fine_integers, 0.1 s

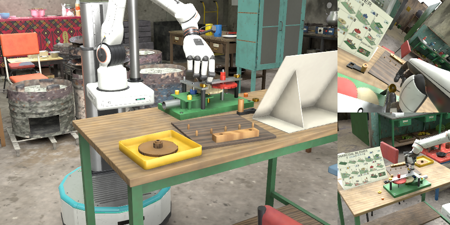R 614 243 103, 0 -1 -100, 100 -7 0, 22, tips 21 36 154, 24 96 157, 9 63 94, -14 59 83, -31 57 75. Base. Camera 1936 -417 440, -89 34 -29, 36 93 -1
61425,24257,10321,22941,21417,-104,2248,2136,3564,15413,2419,9606,15658,938,6278,9430,-1399,5890,8267,-3082,5694,7511,0,0,0

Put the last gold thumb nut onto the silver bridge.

61657,26295,11938,22795,21571,-117,2283,2280,3596,15440,2364,9708,15666,837,6292,10245,-1400,5763,9049,-3065,5646,8021,3,-13,-1
